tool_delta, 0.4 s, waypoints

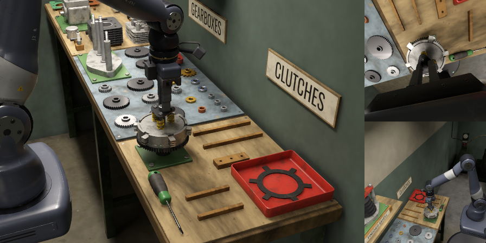R -43 565 1044, -1 100 -1, 35 0 -94, 17. Base. Camera 715, 0 51 86, 100 0 0

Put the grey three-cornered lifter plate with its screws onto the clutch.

R500500501500500500494
